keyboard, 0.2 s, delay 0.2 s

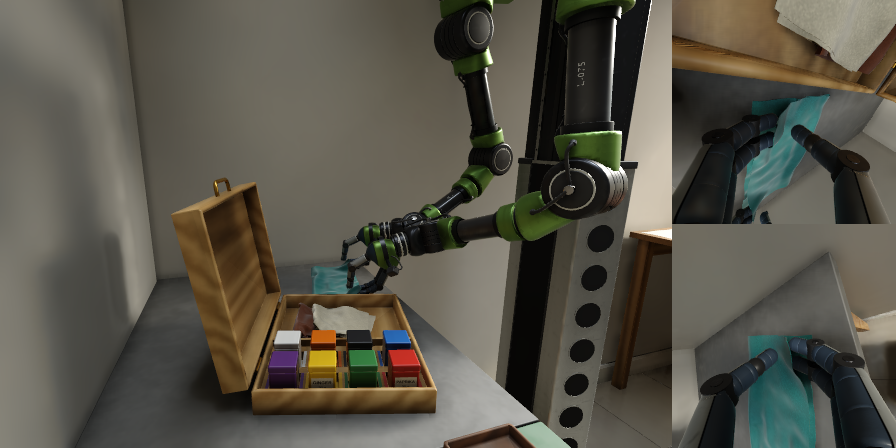R 40 362 1086, -63 72 30, 77 62 12, 13, tips 0 -16 146, 12 14 147, -12 14 147. L 52 362 864, -60 79 11, -79 -57 -20, 14, tips 0 17 145, 12 -15 146, -12 -15 147. Base. Camera 399, 0 22 98, 100 0 0

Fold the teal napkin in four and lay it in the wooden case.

R> d9 r3 w1 z16 thumb 0 -3 0 index 0 2 0 middle 0 3 0 L> d9 r3 w1 z16 thumb 0 2 0 index 0 -3 0 middle 0 -3 0
